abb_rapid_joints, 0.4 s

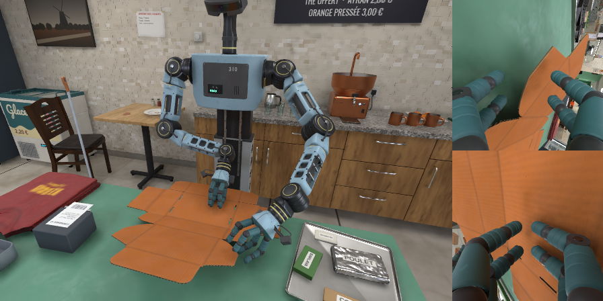R joints 21 9 -85 91 -29 -79 -91, 391 43 803, 77 0 -64, -64 0 -77, 10, tips 19 -14 131, 19 12 130, -19 12 130, -19 -14 131. L joints 37 38 -57 62 120 -27 103, 614 184 838, 57 -63 -53, 35 -40 85, 56, tips 19 36 131, 19 -36 131, -19 -36 131, -19 36 131. Torso joints 773. Base. Camera 1094 264 1364, -88 -23 -41, -26 97 2
T_ROB_R: MoveAbsJ [20.5,9.4,-84.6,90.6,-29.1,-79.5,-90.5], vmax, fine, tool0;
T_ROB_R: g_MoveTo 10.2;
T_ROB_R: Set_thumb [18.8,-14.3,131.1];
T_ROB_R: Set_index [18.6,12.1,130.4];
T_ROB_R: Set_middle [-18.6,12.2,130.2];
T_ROB_R: Set_ring [-18.6,-13.5,130.7];
T_ROB_L: MoveAbsJ [36.6,38.3,-57.4,62.2,119.5,-27.3,102.8], vmax, fine, tool0;
T_ROB_L: g_MoveTo 56.4;
T_ROB_L: Set_thumb [19.0,36.2,130.7];
T_ROB_L: Set_index [18.6,-36.4,131.0];
T_ROB_L: Set_middle [-18.6,-36.3,131.1];
T_ROB_L: Set_ring [-18.6,36.0,131.2];
Set_torso [772.6];
Set_base [0.0,0.0,0.0];

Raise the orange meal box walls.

T_ROB_R: MoveAbsJ [20.5,9.2,-84.7,89.8,-29.1,-79.0,-90.2], vmax, fine, tool0;
T_ROB_R: g_MoveTo 22.9;
T_ROB_R: Set_thumb [18.8,-14.5,131.2];
T_ROB_R: Set_index [18.6,25.1,134.4];
T_ROB_R: Set_middle [-18.6,25.2,134.2];
T_ROB_R: Set_ring [-18.6,-13.7,130.6];
T_ROB_L: MoveAbsJ [41.4,27.2,-56.1,48.4,118.9,-30.6,96.5], vmax, fine, tool0;
T_ROB_L: Set_thumb [19.0,36.9,131.0];
T_ROB_L: Set_index [18.6,-36.3,131.0];
T_ROB_L: Set_middle [-18.6,-36.6,131.5];
Set_base [0.1,0.1,0.0];
